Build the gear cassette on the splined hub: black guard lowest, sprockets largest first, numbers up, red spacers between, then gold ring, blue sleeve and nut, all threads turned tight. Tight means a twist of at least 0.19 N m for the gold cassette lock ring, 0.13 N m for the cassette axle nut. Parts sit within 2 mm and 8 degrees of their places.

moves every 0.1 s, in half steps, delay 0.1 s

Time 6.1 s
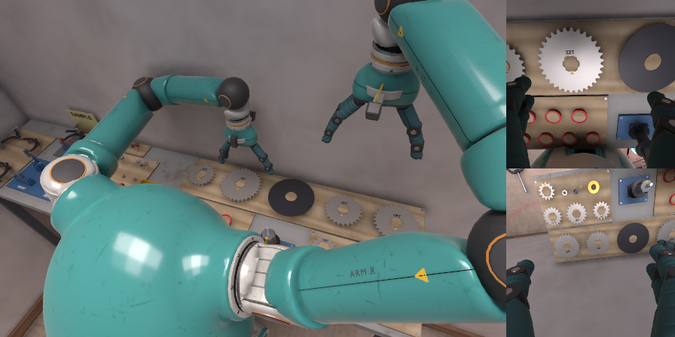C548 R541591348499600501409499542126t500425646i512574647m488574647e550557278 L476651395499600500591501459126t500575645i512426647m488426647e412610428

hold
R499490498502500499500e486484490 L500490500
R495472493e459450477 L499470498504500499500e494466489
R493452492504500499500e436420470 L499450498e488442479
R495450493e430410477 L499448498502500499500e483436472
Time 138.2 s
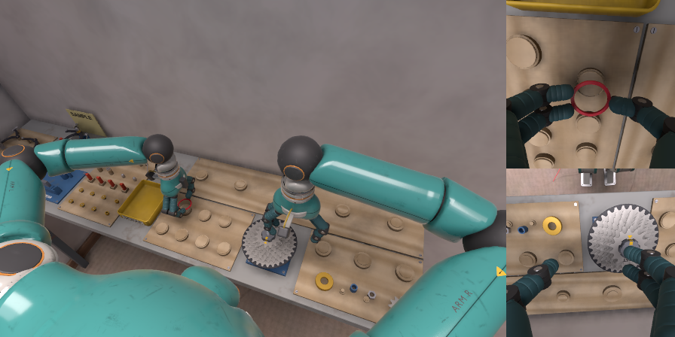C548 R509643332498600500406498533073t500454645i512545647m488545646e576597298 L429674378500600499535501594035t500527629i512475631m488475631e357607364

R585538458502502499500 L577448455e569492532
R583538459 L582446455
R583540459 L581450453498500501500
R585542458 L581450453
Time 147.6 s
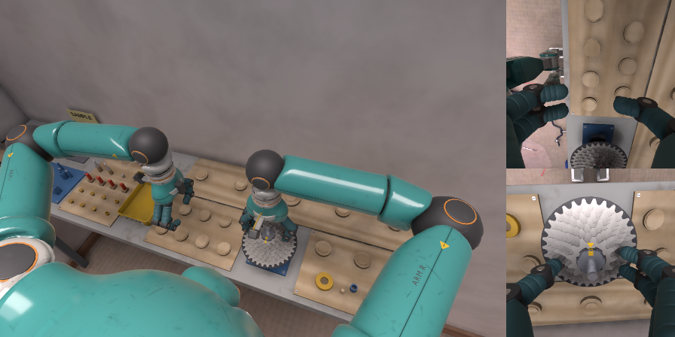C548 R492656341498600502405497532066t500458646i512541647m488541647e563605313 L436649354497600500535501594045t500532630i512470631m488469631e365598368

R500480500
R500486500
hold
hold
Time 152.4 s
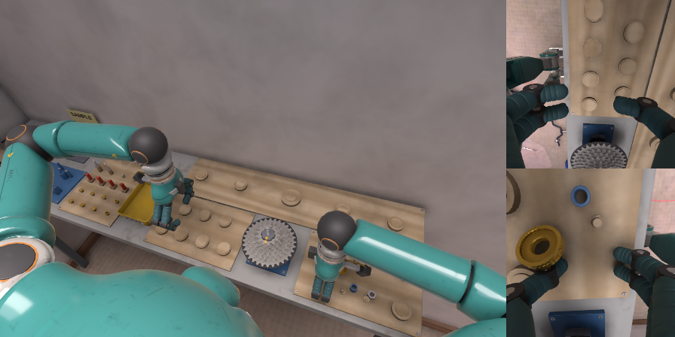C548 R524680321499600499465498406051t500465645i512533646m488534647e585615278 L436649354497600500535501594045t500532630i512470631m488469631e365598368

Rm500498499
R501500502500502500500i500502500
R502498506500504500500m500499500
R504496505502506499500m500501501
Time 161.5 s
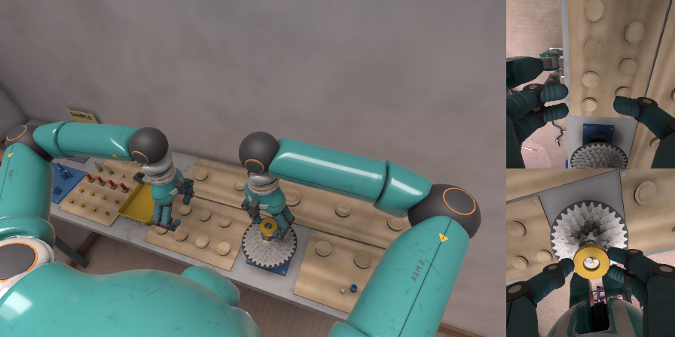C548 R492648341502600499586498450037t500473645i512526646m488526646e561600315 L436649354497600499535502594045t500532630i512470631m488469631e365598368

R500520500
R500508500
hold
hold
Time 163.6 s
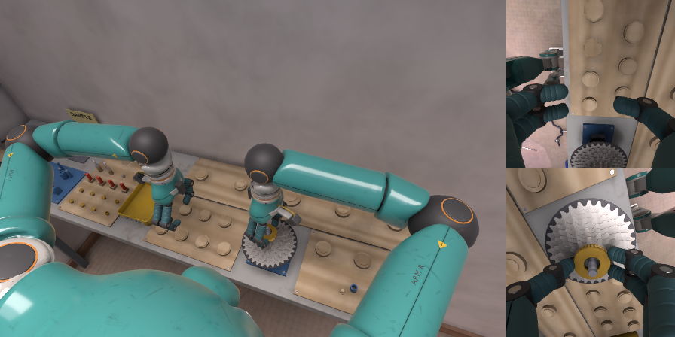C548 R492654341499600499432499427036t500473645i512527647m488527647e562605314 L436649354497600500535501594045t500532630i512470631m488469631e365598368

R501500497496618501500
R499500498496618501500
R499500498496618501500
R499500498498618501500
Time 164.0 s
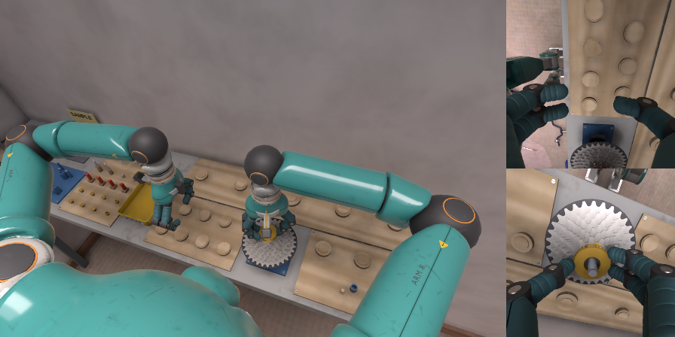C548 R492654341499600500400499507036t500473645i512527647m488527647e562604313 L436649354497600500535501594045t500532630i512470631m488469631e365598368

R497500499498618501500
R497500499499618503500
R497500499499618503500
R498500501497618503500
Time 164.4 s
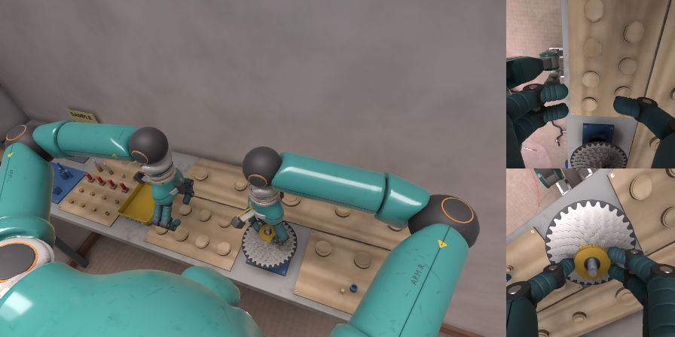C548 R492654340500600501443499582037t500473645i512527647m488527647e562605314 L436649354497600500535501594045t500532630i512470631m488469631e365598368

R498500501497616503500
R498500501498616501500
R499500503498616501500
R499500503498616501500e497494503
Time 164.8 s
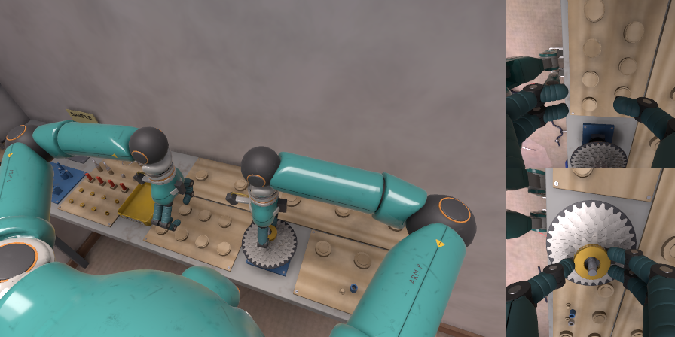C548 R491654340500600501527499596037t500473645i512527647m488527647e561605314 L436649354497600500535501594045t500532630i512470631m488469631e365598368

R499500503498618501500
R499500503498618501500
R499500503498616501500
R501500502498596501500
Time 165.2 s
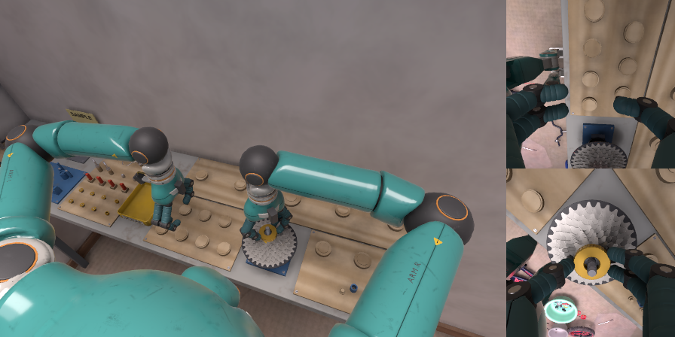C548 R491654341501600500592499539036t500473645i512527647m488527647e561605315 L436649354497600500535501594045t500532630i512470631m488469631e365598368

R501500502500570500500
R501500502500540500500
hold
hold
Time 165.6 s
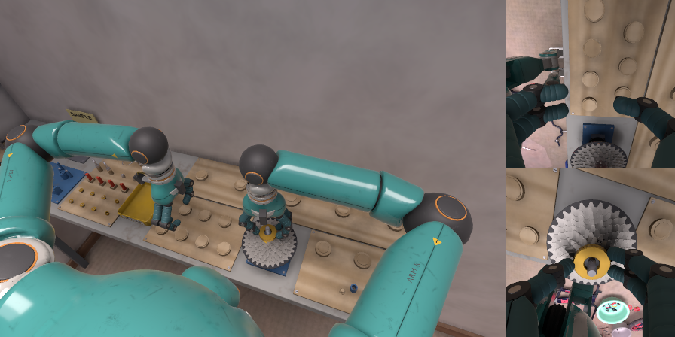C548 R491654341501600500600499497036t500473645i512526647m488527647e560605315 L436649354497600500535501594045t500532630i512470631m488469631e365598368

R500500500500498500500t500504499i500495499m500495499
R502500499500494500500t500501500i500498500m500498500
R502500499500484500500t500499500i500501500m500501500
R500502500500468500500t500498500i500502500m500503500
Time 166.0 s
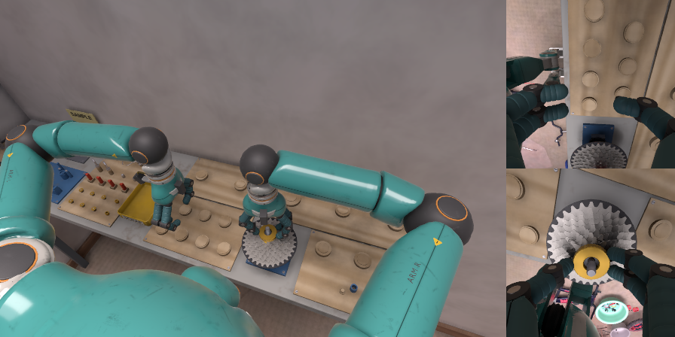C548 R492654341501600500600499500038t500472645i512527647m488527647e561605315 L436649354497600500535501594045t500532630i512470631m488469631e365598368

R499502498502436499500t500497500i500504500m500504500
R501500497502406499500
R502500499502392499500i500503500m500502500
R500500500502388499500t500499500
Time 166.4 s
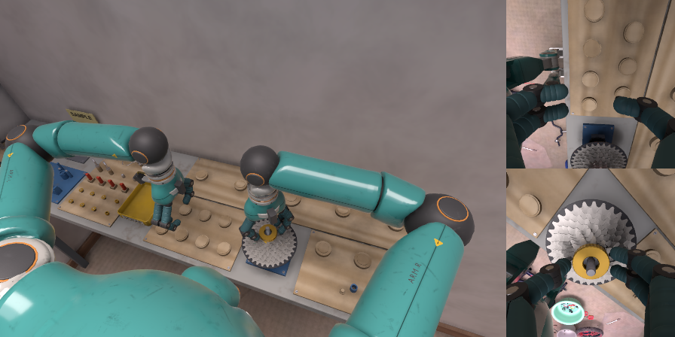C548 R492654341501600501585499552044t500469645i512530647m488531647e561605315 L436649354497600500535501594045t500532630i512470631m488469631e365598368

R500500500504390499500t500499500
R502500499504390499500
R502502499502390499500
R502502499502390499500e503492497
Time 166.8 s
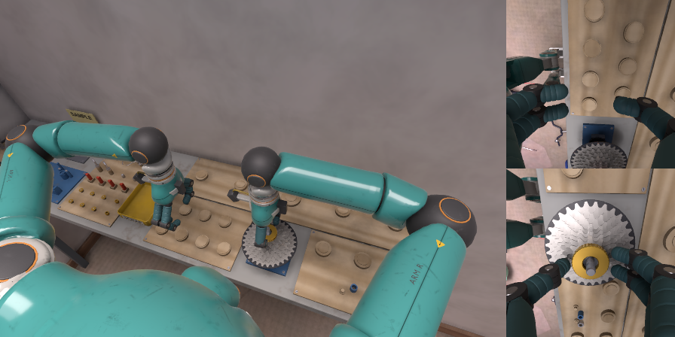C548 R492654341500600502518498598046t500468645i512531647m488531647e562605314 L436649354497600500535501594045t500532630i512470631m488469631e365598368

R502500499502390499500
R500498500502388499500
R501500502502390499500
R501500502502390499500
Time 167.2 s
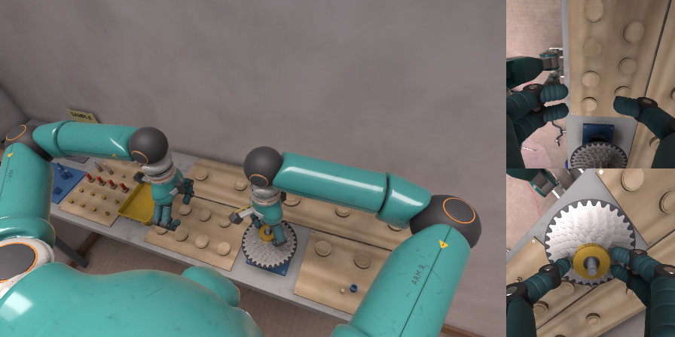C548 R492654341499600501439498579046t500468645i512531647m488531647e562604313 L436649354497600500535501594045t500532630i512470631m488469631e365598368

R501500502502390499500
R500500500504390499500
R500502500504390499500
R500502500502390499500
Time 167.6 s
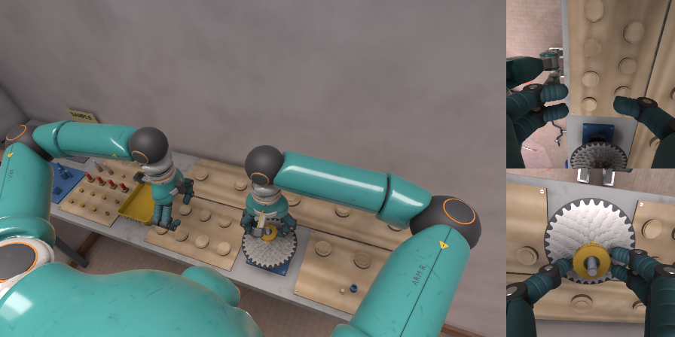C548 R492654341498600500400498508046t500468645i512531647m488531647e562605313 L436649354497600500535501594045t500532630i512470631m488469631e365598368

R498500501501390497500
R499500503502390499500
R499500503502390499500
R500500500502388499500
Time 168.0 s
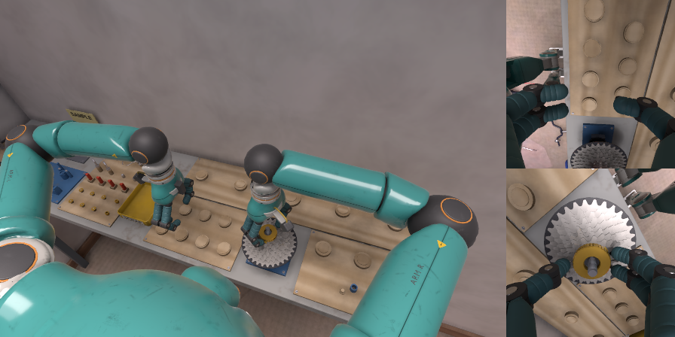C548 R492654341499600499427498431046t500468645i512531647m488531647e562605314 L436649354497600500535501594045t500532630i512470631m488469631e365598368

R500500500504388499500e497492503
R498500501504390499500
R498500501502390499500
R497502499502390499500
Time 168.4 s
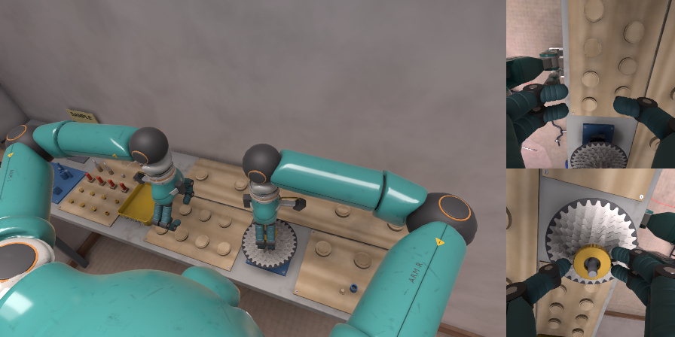C548 R492654341500600499503499400046t500468645i512531647m488531647e561604314 L436649354497600500535501594045t500532630i512470631m488469631e365598368

R499502498502390499500
R499500498502392499500
R500500500502408499500
R500500500502430499500
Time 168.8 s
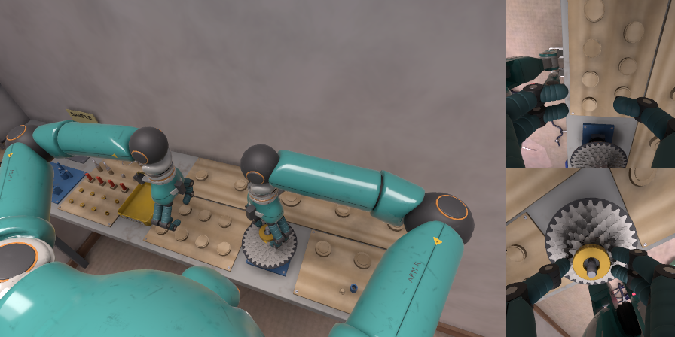C548 R492654341501600499574499433046t500468645i512531647m488531647e561605315 L436649354497600500535501594045t500532630i512470631m488469631e365598368

R500500500502462499500
R500500500500488500500
hold
R500500500500500500500
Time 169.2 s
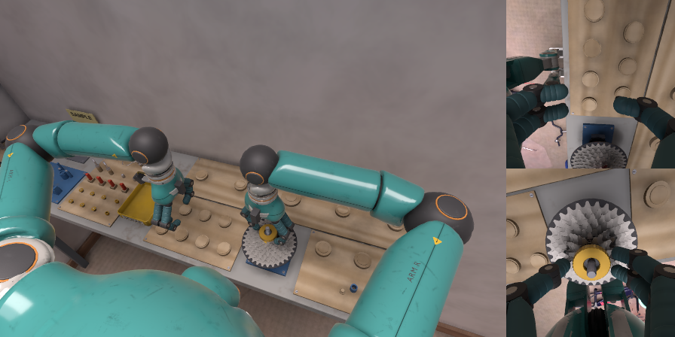C548 R492654341501600499588499453046t500468645i512531647m488531647e561605315 L436649354497600500535501594045t500532630i512470631m488469631e365598368

Rt500504501i500495500m500495500
hold
R500500500500504500500t500505500i500494500m500494500
R500500500500512500500t500501500i500499500m500499500
R500500500500522500500t500505499i500497499m500497499
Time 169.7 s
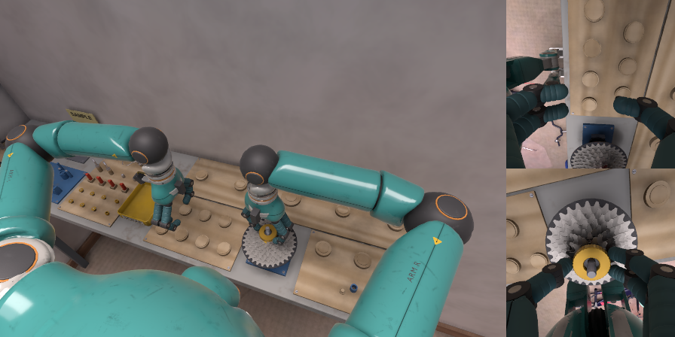C548 R492654341501600499588499452039t500471646i512527647m488527647e561605315 L436649354497600500535501594045t500532630i512470631m488469631e365598368

R500500500500542500500t500509497i500495498m500494498
R500500500498564501500t500511497i500493498m500492498
R501500502498586501500t500510497
R501500502498604501500t500510497i500492498m500491498e503494497
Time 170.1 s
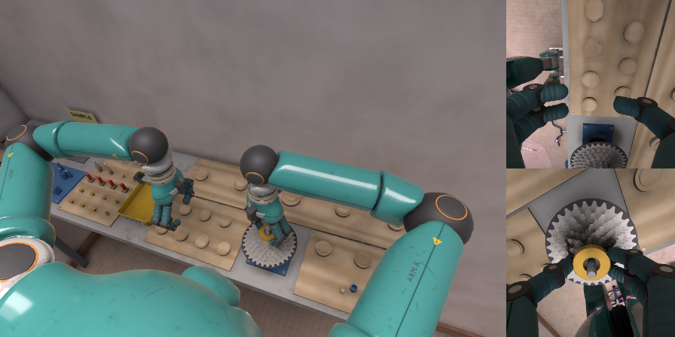C548 R492655341501600499569499427037t500473645i512526646m488527647e561605315 L436649354497600500535501594045t500532630i512470631m488469631e365598368

R500500500498614501500
R502498499498616501500
R502500499498614501500
R500500500498614501500
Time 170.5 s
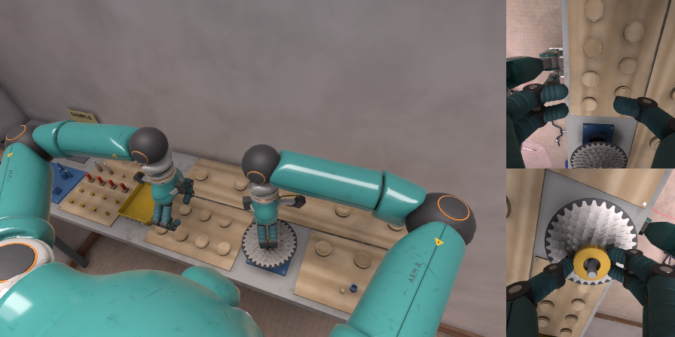C548 R492655341500600499493499400036t500473645i512526646m488527647e561604314 L436649354497600500535501594045t500532630i512470631m488469631e365598368

R500498500498614501500
R500498500499616503500
R500500500499614503500
R500498500496614501500
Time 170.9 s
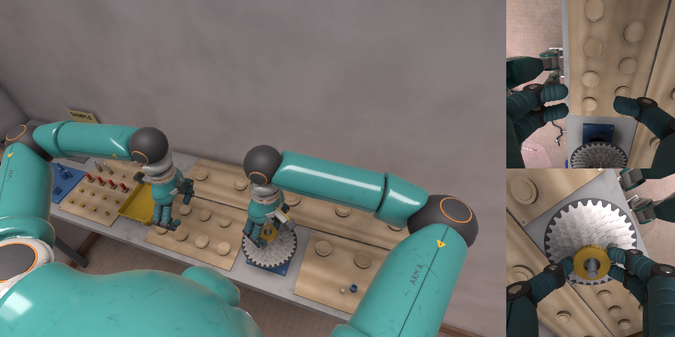C548 R492655341499600499419499441036t500473645i512526646m488527647e562605314 L437649354497600500535501594045t500532630i512470631m488469631e365598368

R500498500496616501500
R500500500498616501500
R500498500498614501500
R500498500498616501500
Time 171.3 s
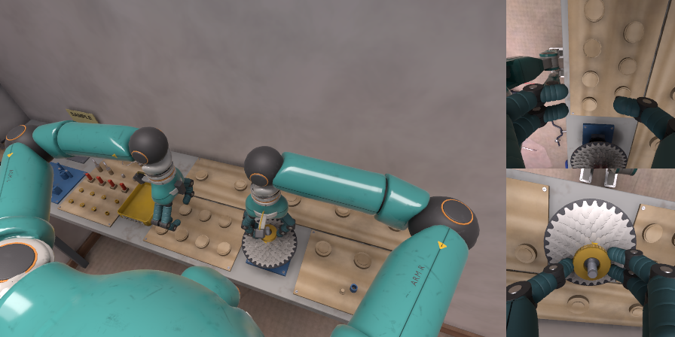C548 R492655341499600500403499523036t500473645i512526646m488527647e562606313 L436649354497600500535501594045t500532630i512470631m488469631e365598368

R500500500499616503500e502494499
R500500500499616503500
R500498500498614501500
R501498502498616501500
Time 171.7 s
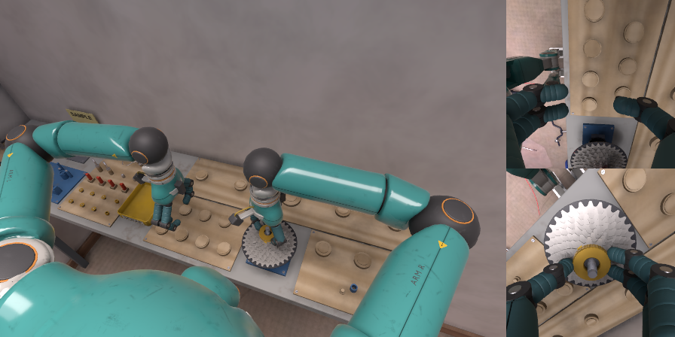C548 R492655340499600501455499589036t500473645i512526646m488527647e562605314 L436649354497600500535501594045t500532630i512470631m488469631e365598368

R501500502498614501500
R501500502498614501500
R501498502498616501500
R501498502498616501500
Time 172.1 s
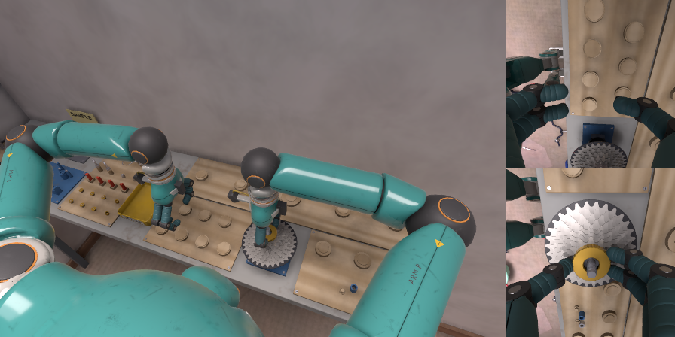C548 R492655341501600501539499592036t500473645i512526646m488526647e561605314 L436649354497600500535501594045t500532630i512470631m488469631e365598368

R500500500498616501500
R500500500498612501500
R501500502498594501500
R500500500498572501500
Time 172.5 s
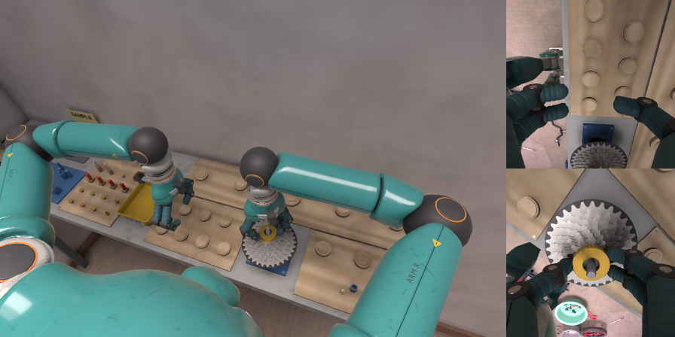C548 R492655341501600500595499530036t500472645i512526646m488526647e561606315 L436649354497600500535501594045t500532630i512470631m488469631e365598368

R500498500500540500500
hold
hold
hold
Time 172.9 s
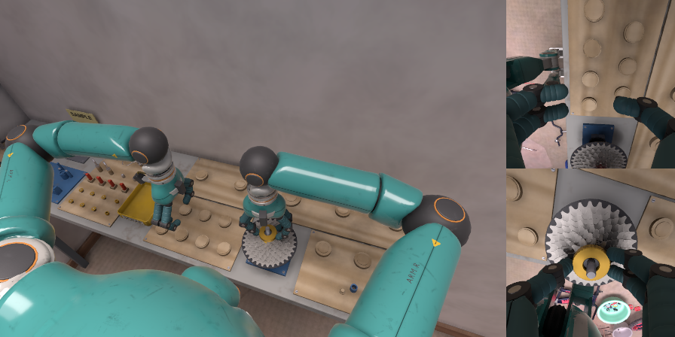C548 R492655341502600500600498496036t500472645i512526646m488526647e560606315 L436649354497600500535501594045t500532630i512470631m488469631e365598368

hold
R500500500500498500500t500505499i500497499m500496499
R500500500500494500500t500499500i500499500m500499500
R500498500500484500500t500498500i500501500m500502500
R500500500500468500500t500498500i500503500m500503500
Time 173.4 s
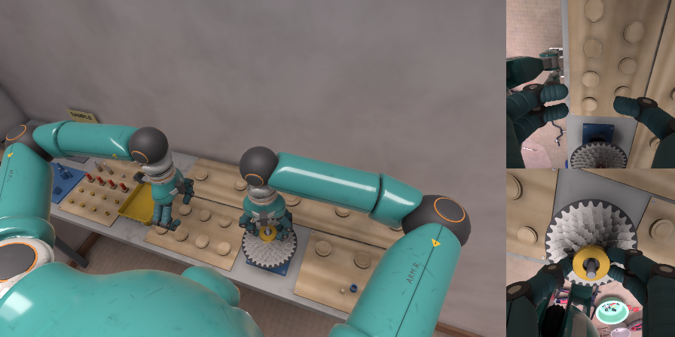C548 R492655341502600500600498499038t500472645i512526646m488526647e560606315 L436649354497600500535501594045t500532630i512470631m488469631e365598368

R500500500500436500500t500497500i500504500m500504500
R501500497502406499500
R501500497502394499500m500503500
R502500499502390499500i500502500
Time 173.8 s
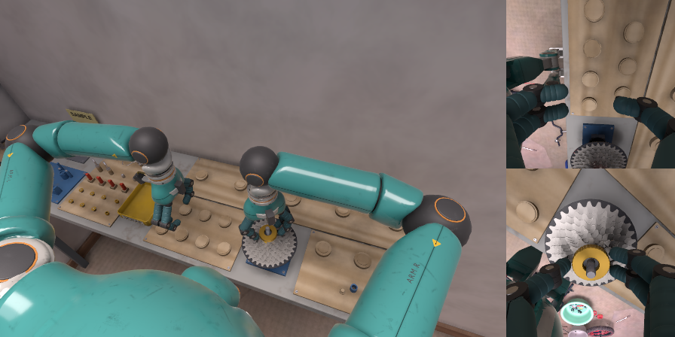C548 R492655341501600501590498543044t500468645i512530646m488530647e561606315 L436649354497600500535501594045t500532630i512470631m488469631e365598368

R500500500502390499500m500501500e505492496
R500500500502388499500
R502500499502390499500
R502500499502392499500
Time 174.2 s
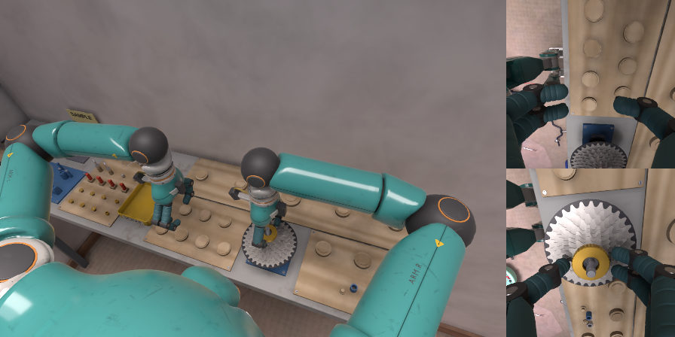C548 R492655341501600501528498596046t500468645i512531646m488531647e561605314 L436649354497600500535501594045t500532630i512470631m488469631e365598368

R500498500502390499500
R501500502502390499500
R501500502502390499500
R501500502502390499500
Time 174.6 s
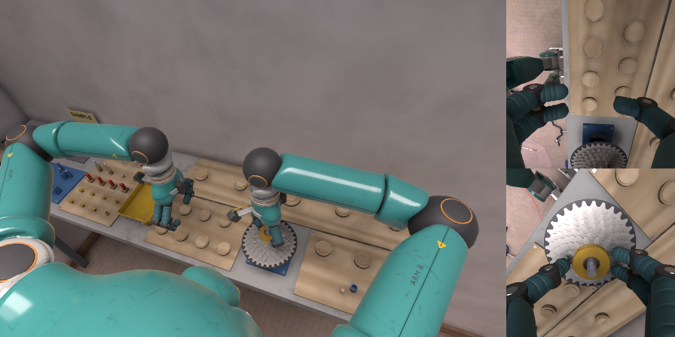C548 R492655341499600501448499585047t500468645i512531646m488531647e562605314 L436649354497600500535501594045t500532630i512470631m488469631e365598368

R501500502502390499500
R500500500502390499500
R500500500502390499500
R501500502502390499500
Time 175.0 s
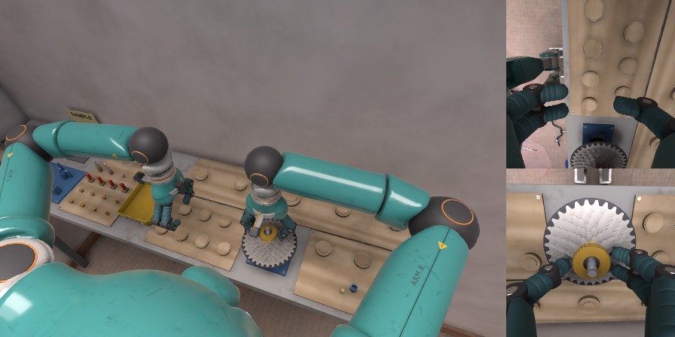C548 R492655341499600500402499518047t500468645i512531646m488531647e562605313 L436649354497600500535501594045t500532630i512470631m488469631e365598368

R501500502502390499500e499492503
R498500501502388499500
R498500501502390499500
R498500501504390499500
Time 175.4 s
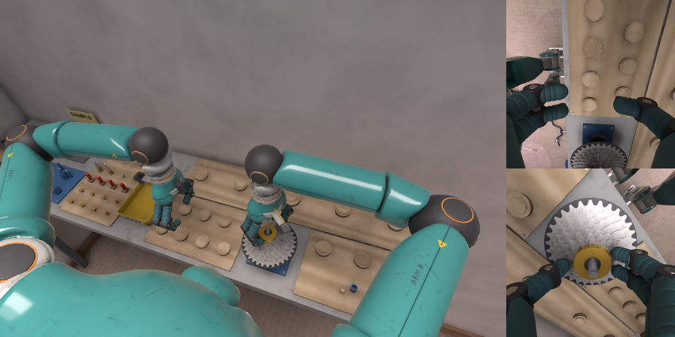C548 R492655341499600499421498439047t500468645i512531646m488531647e562605314 L436649354497600500535501594045t500532630i512470631m488469631e365598368

R498500501504388499500
R500500500502388499500
R500500500502390499500
R497500499502390499500
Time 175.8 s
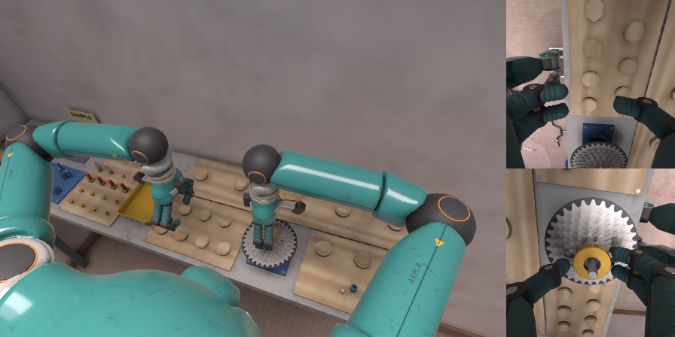C548 R492655341500600499493499400047t500468645i512531646m488531647e561605314 L436649354497600500535501594045t500532630i512470631m488469631e365598368

R497500499502390499500
R500500500502392499500
R500500500502410499500
R499500498502430499500
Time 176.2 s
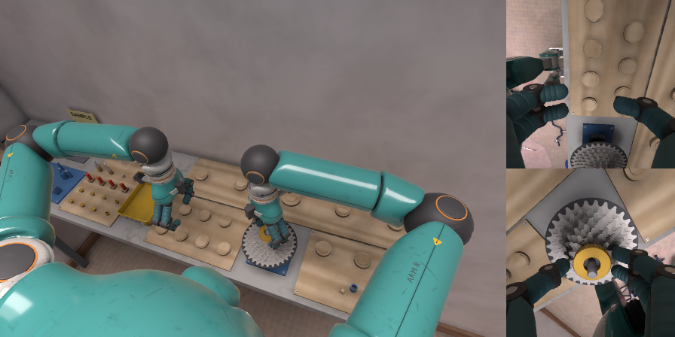C548 R492655341501600499568499427047t500468645i512531646m488531647e561605315 L436649354497600500535501594045t500532630i512470631m488469631e365598368

R500500500502460499500
hold
R500500500
hold
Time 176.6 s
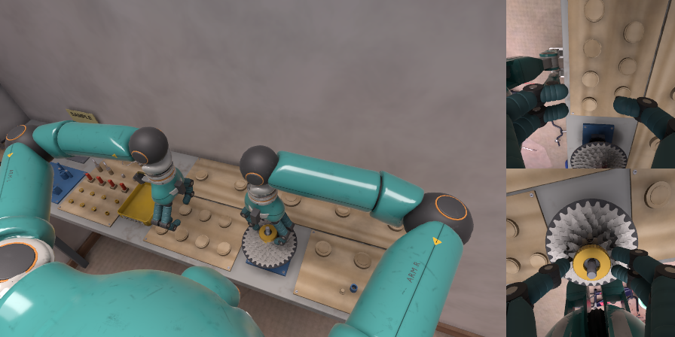C548 R492655341501600500589499454047t500468645i512531646m488531647e561605315 L436649354497600500535501594045t500532630i512470631m488469631e365598368

Rt500504500i500496500m500496500
Rt500505500i500495500m500495500
R500500500500504500500t500505500i500495500m500495500
R500500500500512500500t500505500i500495500m500495500
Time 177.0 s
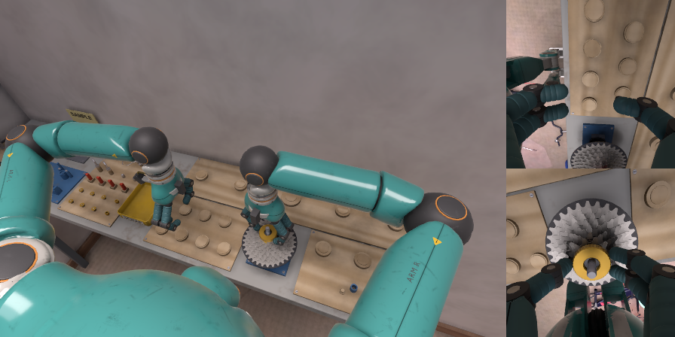C548 R491655341501600500588499453040t500471645i512528647m488528647e561605315 L436649354497600500535501594045t500532630i512470631m488469631e365598368

R500500500498522501500t500502500i500499500m500498500
R500500500498542501500t500505499i500497499m500496499
R501500502498564501500t500509497i500494498m500493498e502494499
R501500502498586501500t500510497i500493498m500492498
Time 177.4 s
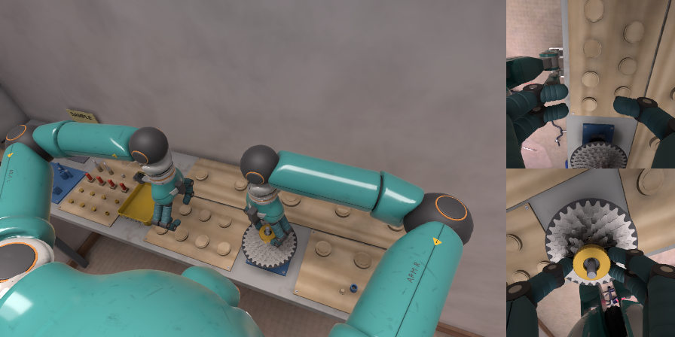C548 R492655341501600499574499432038t500472646i512527647m488527647e561605315 L436649354497600500535501594045t500532630i512470631m488469631e365598368

R502498499498604501500t500511497i500492498m500491498
R502498499498612501500
R500500500498614501500
R500498500498616501500
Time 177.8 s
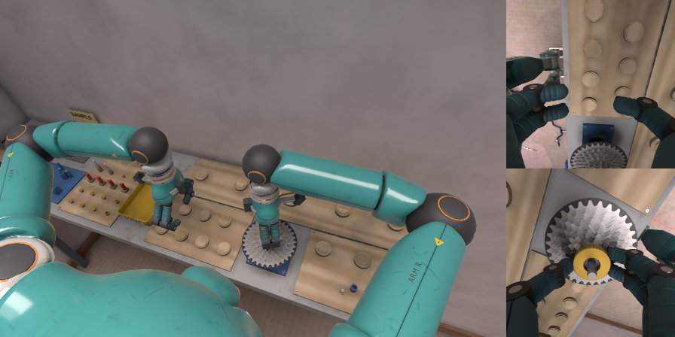C548 R492655341500600498505499400037t500473645i512527646m488527647e561605314 L436649354497600500535501594045t500532630i512470631m488469631e365598368

R502498499498616501500
R500498500498614501500
R500498500496616501500
R500498500496616501500
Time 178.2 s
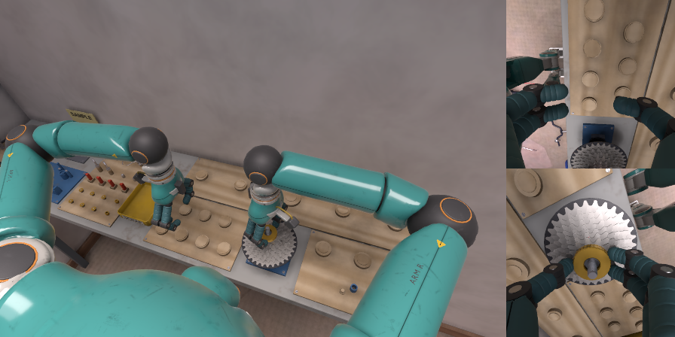C548 R492655341499600499427499432037t500473645i512527646m488527647e562605314 L436649354497600500535501594045t500532630i512470631m488469631e365598368

R500498500498616501500
R500498500498616501500
R500498500499614503500
R500498500499614503500e502494499
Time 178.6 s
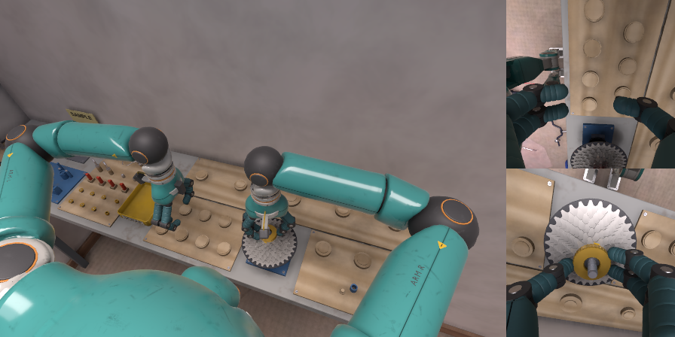C548 R492655341499600500401499513037t500473645i512527646m488527647e562606314 L436649354497600500535501594045t500532630i512470631m488469631e365598368

R500500500498616501500
R500500500496616501500
R500498500498614501500
R498498501498614501500
